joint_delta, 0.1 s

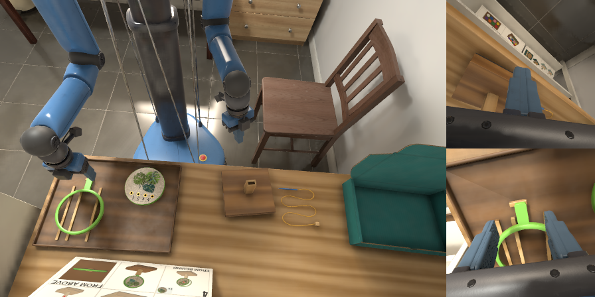R joints 13 -9 112 0 -102 -1, 371 -285 83, 0 0 -100, 21 98 0, 62. L joints 2 -27 129 -5 -88 18, 324 242 112, 25 9 -96, -35 94 0, 0. Torso joints 772. Base. Camera 727 65 857, -44 14 -89, 18 98 6

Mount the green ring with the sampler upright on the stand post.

R500509457500534505476 L500500500500500500501 B500500500
